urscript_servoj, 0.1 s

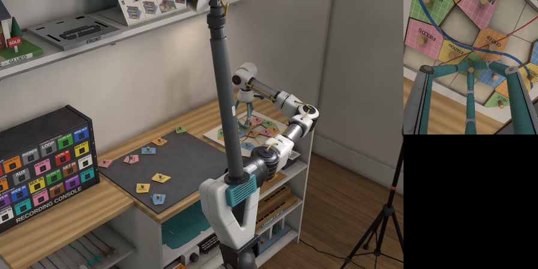R joints 111 84 -84 95 92 -105 -81, 509 -618 34, 0 0 -100, -3 100 0, 10, tips 0 -11 199, 10 6 200, -10 6 200. Torso joints 196. Base. Camera -839 1088 1332, 59 -61 -53, -72 -69 0
servoj([1.9390, 1.4730, -1.4673, 1.6637, 1.6031, -1.8280, -1.4111])
rq_move(240)
set_thumb([0.000, -0.011, 0.199])
set_index([0.010, 0.006, 0.200])
set_middle([-0.010, 0.006, 0.200])
set_torso([0.196])
set_base([0.000, 0.000, 0.0000])

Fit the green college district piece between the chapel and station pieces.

servoj([1.9393, 1.4736, -1.4664, 1.6653, 1.6038, -1.8296, -1.4104])
rq_move(236)
set_thumb([0.000, -0.012, 0.199])
set_index([0.012, 0.007, 0.199])
set_middle([-0.012, 0.007, 0.199])
set_base([0.000, 0.000, 0.0001])
